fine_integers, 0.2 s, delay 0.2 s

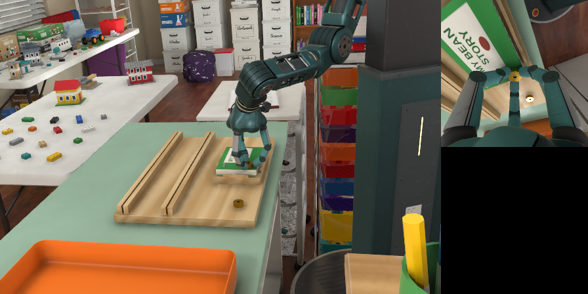R -58 407 839, 0 1 -100, -99 -16 0, 18, tips 0 -16 152, 15 9 151, -16 9 153. Base. Camera -1093 686 1340, 90 -18 -39, -23 -97 -8
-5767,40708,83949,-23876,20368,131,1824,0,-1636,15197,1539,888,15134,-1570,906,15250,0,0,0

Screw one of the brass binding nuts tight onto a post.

-5693,40786,83939,-22342,22026,40,289,0,452,14021,-1136,-497,13442,1283,-566,13259,8,0,-3
